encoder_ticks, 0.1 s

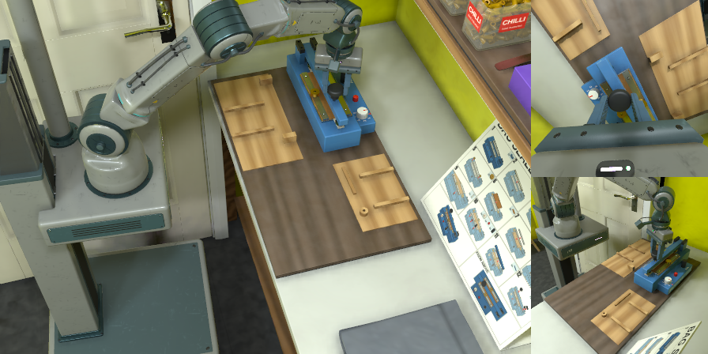R joints 16 41 42 85 -29 65 -40, 619 108 161, 0 0 -100, -95 31 0, 40. Torso joints 468. Camera 217 -1179 1383, 11 64 -76, 98 -17 0
2225,2516,2521,3019,1720,2784,1591,40,468

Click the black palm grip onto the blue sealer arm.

2214,2512,2500,3020,1734,2776,1660,30,468
